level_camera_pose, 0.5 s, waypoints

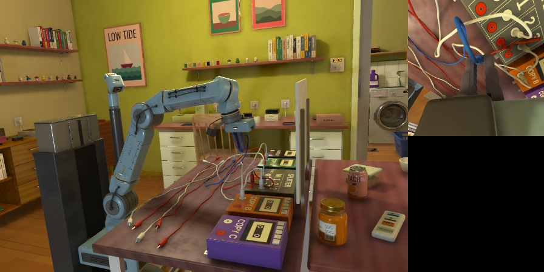R 106 229 1003, 23 97 8, 69 -10 -72, 11. Base. Camera 392, -1 19 98, 100 7 0
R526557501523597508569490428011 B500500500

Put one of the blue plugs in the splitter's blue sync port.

R548564514543586528558498418000
